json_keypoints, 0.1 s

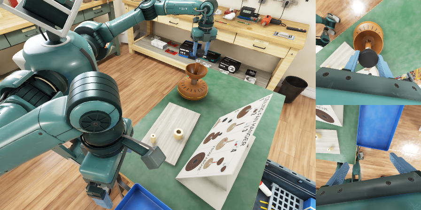R 413 -395 352, 0 0 -100, 0 -100 0, 110. L 572 311 277, 1 -1 -100, 94 34 1, 47. Base. Camera 520 -535 717, -13 69 -71, 98 20 2
{"right": {"points": [413.0, -394.9, 471.6, 413.0, -329.9, 351.7, 413.0, -459.9, 351.6]}, "left": {"points": [570.5, 311.8, 397.4, 603.0, 322.2, 277.6, 540.3, 299.7, 277.2]}, "base": [0.0, 0.0, 0.000]}

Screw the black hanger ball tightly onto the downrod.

{"right": {"points": [413.0, -394.7, 471.5, 413.0, -329.6, 351.5, 413.0, -459.6, 351.5]}, "left": {"points": [570.4, 310.9, 392.4, 598.5, 319.6, 272.6, 544.9, 300.3, 272.2]}, "base": [0.0, 0.1, 0.000]}
